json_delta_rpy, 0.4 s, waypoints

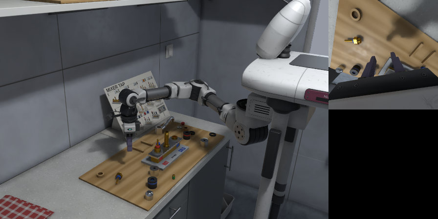R 707 173 113, 0 1 -100, 67 -74 -1, 42. Base. Camera -73 1123 801, 50 -78 -39, -84 -55 3

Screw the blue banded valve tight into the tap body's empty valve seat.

{"arm": {"position": {"x": 12.3, "y": 14.1, "z": -21.0}, "rotation": {"roll": -0.3, "pitch": 0.2, "yaw": 18.2}}, "base": {"forward": -0.1, "left": -0.3, "turn_left": 0.0}}
